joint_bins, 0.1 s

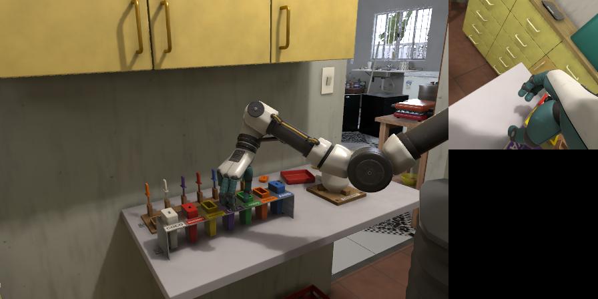R joints 45 -11 74 30 -104 -62, 567 -34 134, -1 3 -100, 18 98 3, 51, tips 15 13 124, 24 80 125, 7 79 125, -10 40 66, -22 38 59. Torso joints 386. Base. Camera 191 674 517, 48 -83 -28, -87 -50 -3

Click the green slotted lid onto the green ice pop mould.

128 128 128 128 128 128 136 128 128 128 128 128 128 128 128 128 128 128 128 128 128 128 128 124 113 133
